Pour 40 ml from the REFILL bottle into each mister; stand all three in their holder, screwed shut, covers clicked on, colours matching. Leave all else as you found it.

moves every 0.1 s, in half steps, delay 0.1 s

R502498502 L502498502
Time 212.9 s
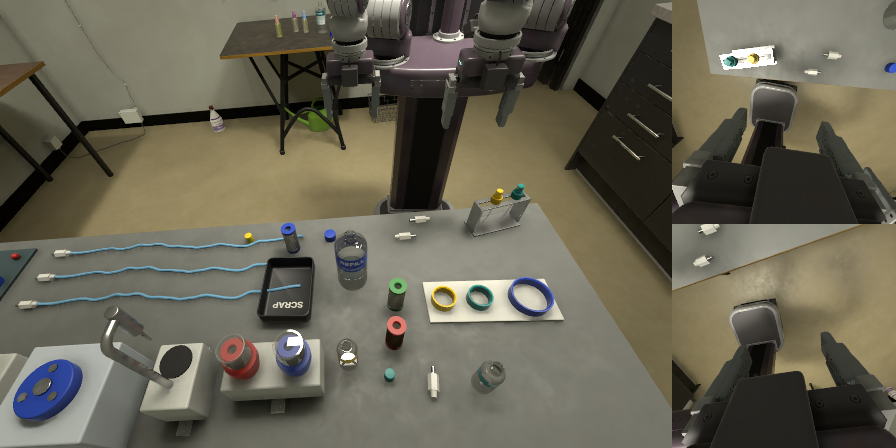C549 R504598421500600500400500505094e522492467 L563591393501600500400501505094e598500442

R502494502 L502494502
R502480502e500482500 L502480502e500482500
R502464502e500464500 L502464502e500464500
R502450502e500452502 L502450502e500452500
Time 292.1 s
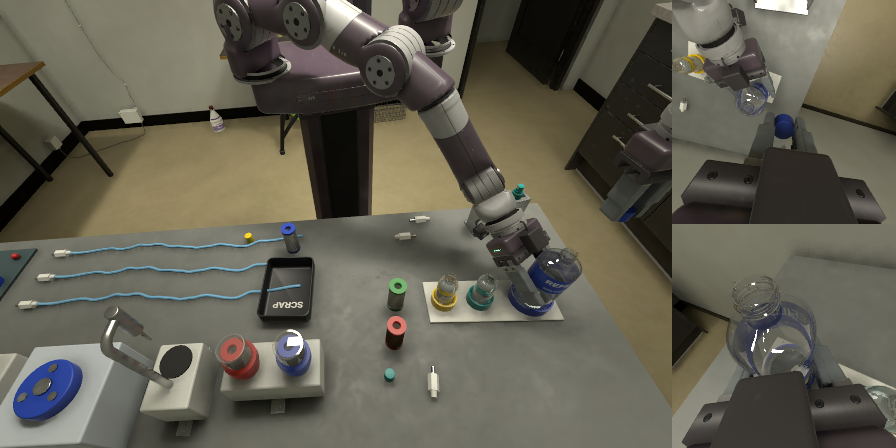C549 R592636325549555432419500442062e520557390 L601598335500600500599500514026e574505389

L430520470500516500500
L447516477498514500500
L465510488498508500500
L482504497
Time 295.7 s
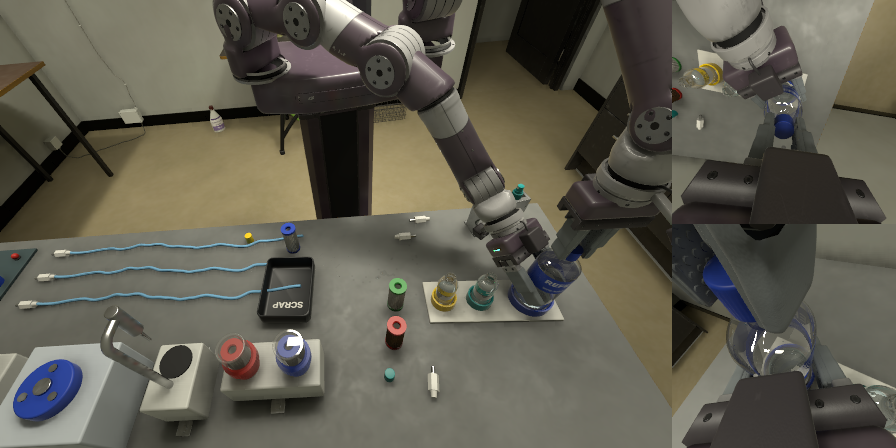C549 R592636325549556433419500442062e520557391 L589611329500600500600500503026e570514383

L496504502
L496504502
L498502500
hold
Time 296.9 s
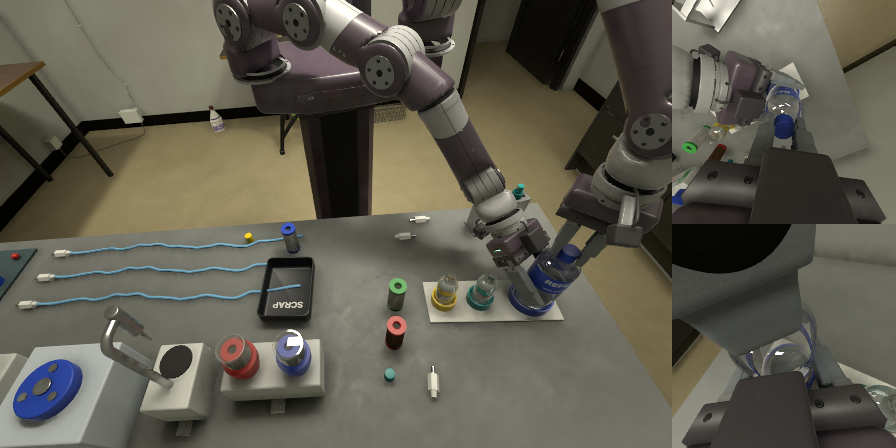C549 R592636325548556433419501442062e520557390 L589613329500600500571500429026e570515383

L498500502500614498500
L496500502500612498500
L496502502500612498500
L496502504500614498500
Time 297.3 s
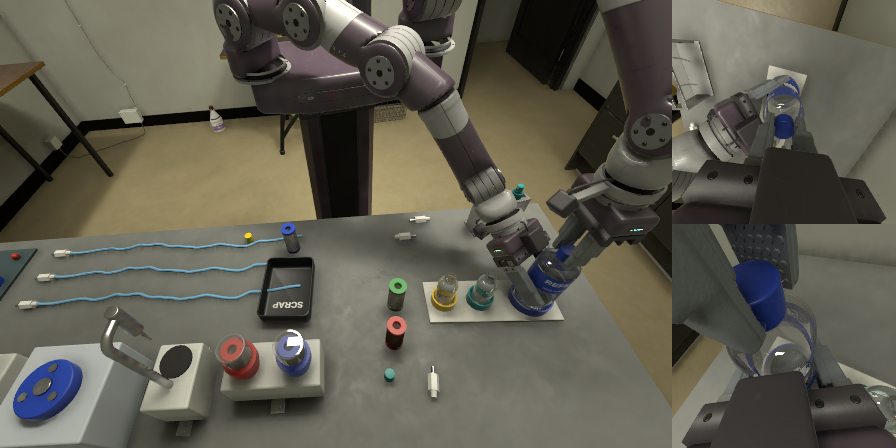C549 R592636325549556433419501442062e520557390 L589613329500600500487500401026e570514383

L498500504500614498500
L498500504502614498500
L498502502502614498500
L496502504502614496500
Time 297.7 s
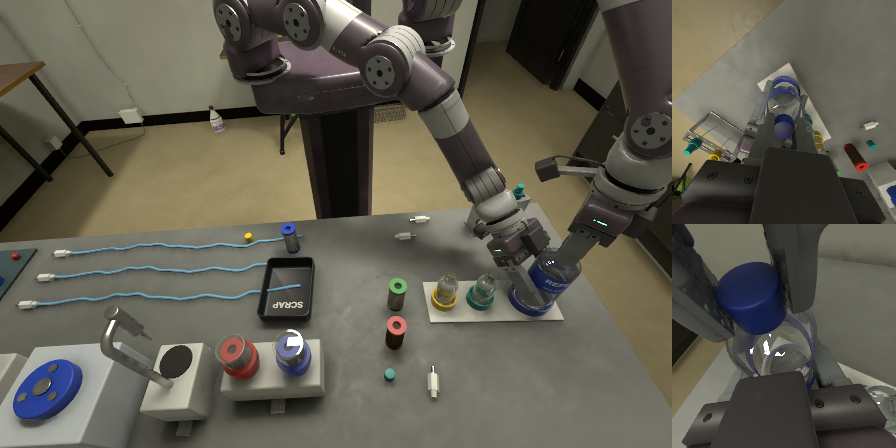C549 R593636325548556433419500442062e520557390 L589613329499600499425499434026e570515383

L496502504500614496500
L498502504500612496500
L498502504500612496500
L500502504500612496500
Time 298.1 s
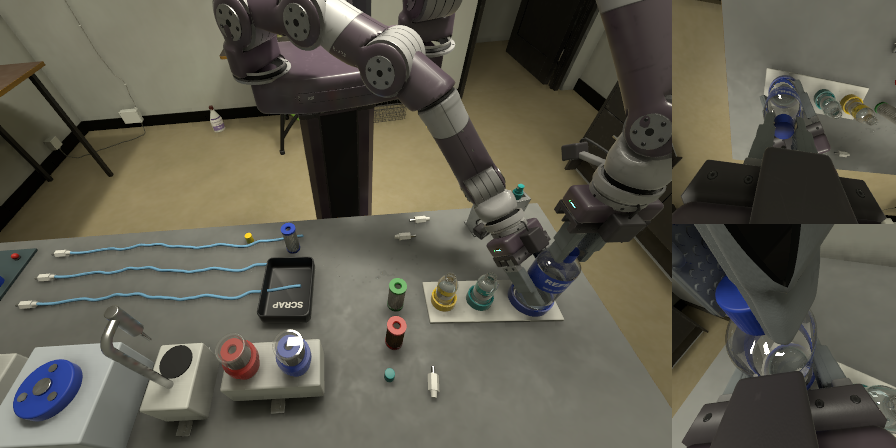C549 R593636325548556433419500442062e520557390 L589613329499600499400499510026e570515383

L500502502502614496500
L500502502500614496500
L498500502500614496500
L500500504500612496500
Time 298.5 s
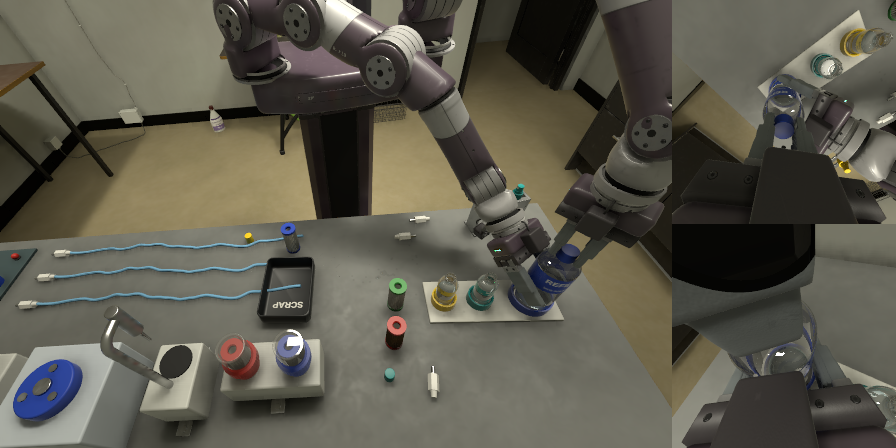C549 R593636325548556433419500442062e520557390 L589613329499600500448499585026e570515383

L500502502498612496500
L500502502498612498500
L500500502500612496500
R496496502 L500500502498614496500
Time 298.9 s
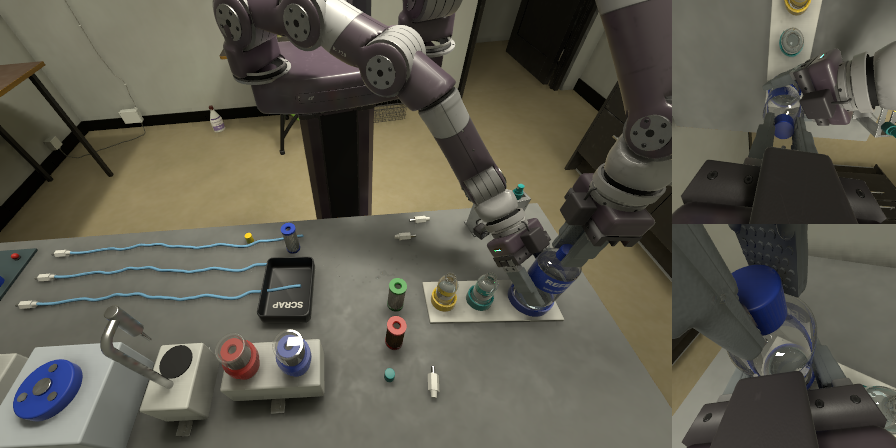C549 R592636325548557433419500442062e520557390 L588613329499600500515500599026e570515383

L500500502498614498500
L500500502500588498500
L500500502500546498500
hold
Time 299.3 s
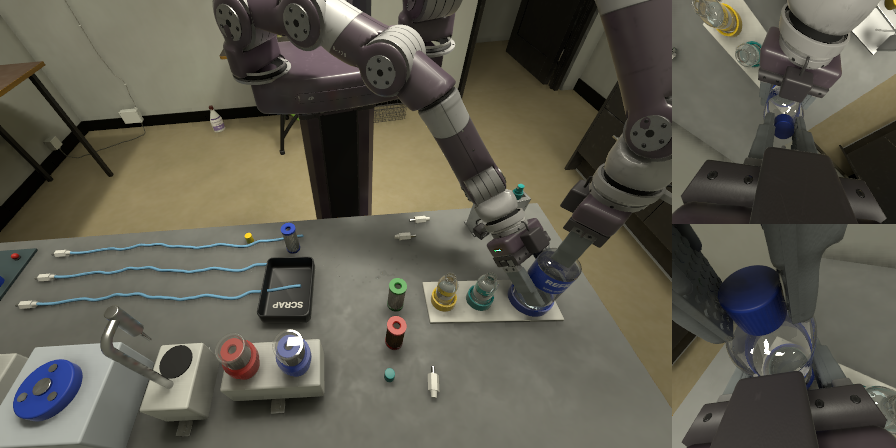C549 R592636325548557433419499442062e520557390 L589613329499600500579500561026e570515383

hold
hold
L498498502500500500512
hold
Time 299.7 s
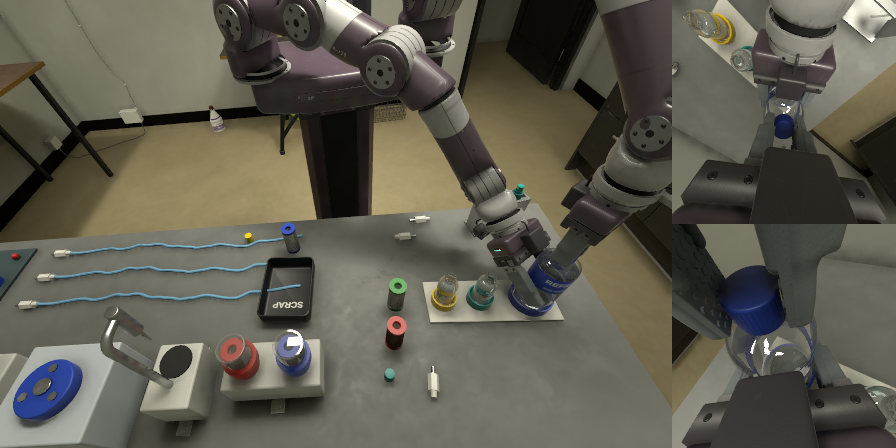C549 R592636325548557433419500442062e520557390 L589613329499600500583500556026e570515383

hold
hold
L498496502500476498500
L498498502500436498500
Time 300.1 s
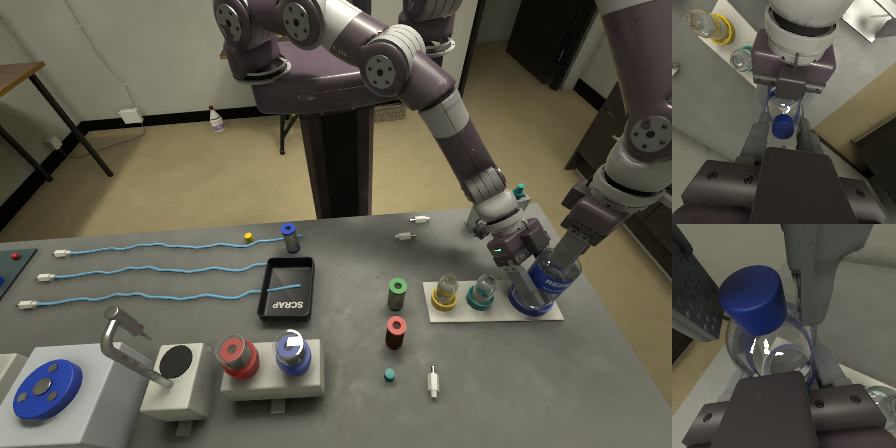C549 R592636325548556433419500442062e520557390 L589613329499600500582500557038e570515383

L498500500500406500500
L498498500500394500500
L498498502500394500500
L496496502500396500500
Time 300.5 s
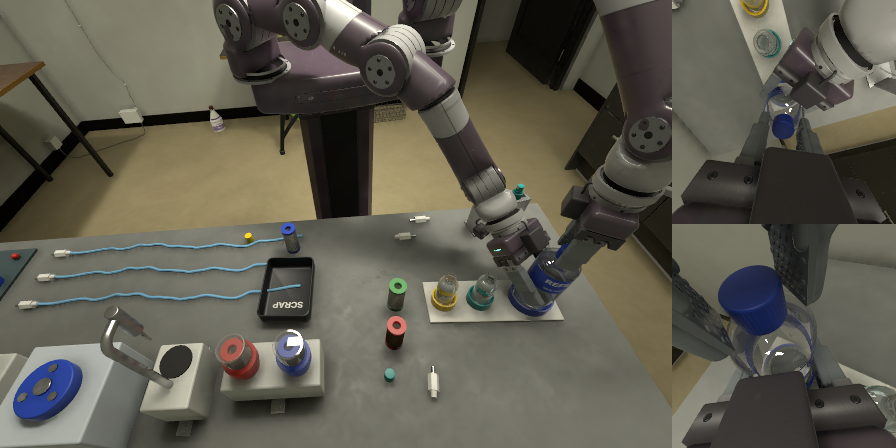C549 R592636325548556433419500442062e520557390 L589613329500600500530500596038e570515383

L496498502500394500500
L498498502500394500500
L498498502500394502500
L498496502500396502500
